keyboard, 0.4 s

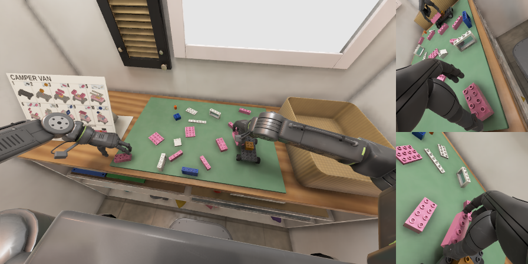R 168 457 338, 0 100 1, -19 -1 98, 40, tips 13 3 105, 13 74 105, 5 37 54, -8 34 49, -18 33 44. L -327 475 269, 0 100 0, -98 0 -18, 76, tips 12 5 105, 20 -83 106, 5 -83 106, -9 -33 56, -18 -32 50. Base. Head 8 51. Camera 539, 0 78 62, 100 0 0

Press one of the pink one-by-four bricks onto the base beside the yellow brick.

R> d14 f7 s16 e13 x15 middle 0 1 -2 ring 0 0 -1 little 0 1 -1
